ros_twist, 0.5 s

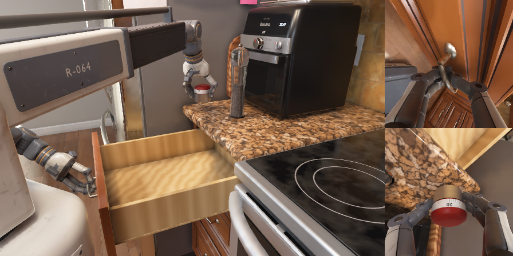R 819 -161 273, 43 0 -90, 0 100 0, 53, tips 0 -37 145, 12 32 147, -12 35 147. L 438 51 56, 21 -78 -60, 16 -58 80, 0, tips 0 1 143, 12 -2 144, -12 -3 145. Camera -44 -498 527, 84 37 -39, 39 -92 -1

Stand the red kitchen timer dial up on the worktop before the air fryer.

right_twist: {linear: {x: 0.042, y: -0.025, z: -0.074}, angular: {x: 0.00, y: 0.00, z: 0.00}}
right_gripper: {position: 0.039}
right_thumb: {thumb_x: 0.000, thumb_y: 0.000, thumb_z: 0.000}
right_index: {index_x: 0.000, index_y: 0.000, index_z: 0.000}
right_middle: {middle_x: 0.000, middle_y: 0.000, middle_z: 0.000}
left_twist: {linear: {x: 0.000, y: 0.000, z: 0.000}, angular: {x: 0.00, y: 0.00, z: 0.00}}
left_gripper: {position: 0.000}
left_thumb: {thumb_x: 0.000, thumb_y: 0.000, thumb_z: 0.000}
left_index: {index_x: 0.000, index_y: 0.000, index_z: 0.000}
left_middle: {middle_x: 0.000, middle_y: 0.000, middle_z: 0.000}
